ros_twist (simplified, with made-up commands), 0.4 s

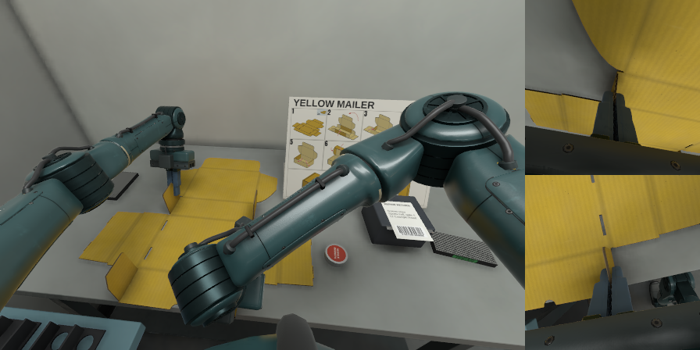R 289 82 59, 37 0 -93, 0 -100 0, 2. L 545 324 42, -43 -1 -90, 0 -100 1, 2. Base. Head 7 39. Camera 114 10 480, 77 10 -63, 12 -99 0

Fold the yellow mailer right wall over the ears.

right_twist: {linear: {x: 0.016, y: 0.002, z: 0.010}, angular: {x: 0.00, y: 0.26, z: -0.01}}
right_gripper: {position: 0.000}
left_twist: {linear: {x: -0.008, y: 0.001, z: 0.009}, angular: {x: -0.02, y: -0.20, z: -0.02}}
left_gripper: {position: 0.000}
cmd_vel: {linear: {x: 0.000, y: 0.000}, angular: {z: 0.000}}
head: {pan: 0.00, tilt: 0.00}
